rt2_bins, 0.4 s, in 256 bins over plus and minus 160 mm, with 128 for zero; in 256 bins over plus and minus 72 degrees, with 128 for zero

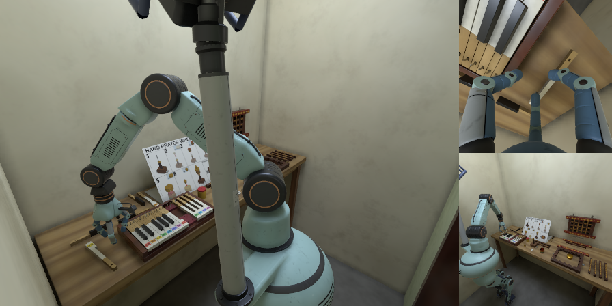R 411 288 77, 0 -2 -100, -12 99 -2, 49, tips 0 -33 147, 28 16 147, -28 16 146. Base. Camera -316 488 649, 61 -70 -37, -75 -66 1

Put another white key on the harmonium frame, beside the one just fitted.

0 114 167 109 128 129 130 166 128 128 128 128 128 128 128 128 128 128 128 128
